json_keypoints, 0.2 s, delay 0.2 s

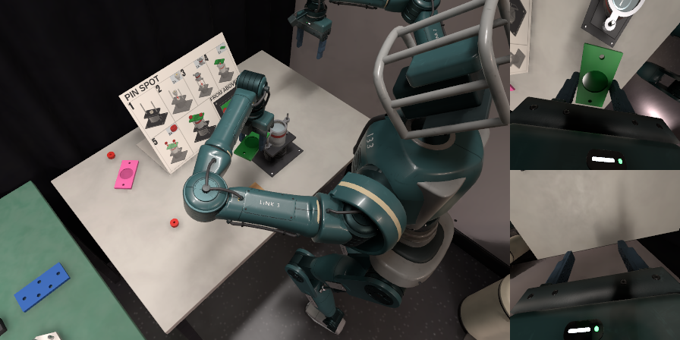R 513 -288 1027, 0 1 -100, 100 -9 0, 80. L 413 133 1000, 0 1 -100, -98 -18 0, 55. Base. Camera 1 602 1767, 37 -43 -83, -76 -65 0
{"right": {"points": [513.3, -288.7, 1147.1, 463.4, -283.1, 1027.3, 562.7, -292.4, 1026.9]}, "left": {"points": [413.5, 131.7, 1119.6, 376.4, 126.3, 999.6, 450.2, 139.5, 999.6]}, "base": [0.0, 0.0, 0.000]}

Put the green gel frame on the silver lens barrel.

{"right": {"points": [513.2, -287.8, 1147.0, 463.4, -282.3, 1027.1, 562.7, -291.7, 1027.0]}, "left": {"points": [419.8, 40.0, 1120.5, 387.6, 42.8, 1000.4, 452.5, 39.6, 1000.5]}, "base": [-0.2, 0.0, 0.000]}
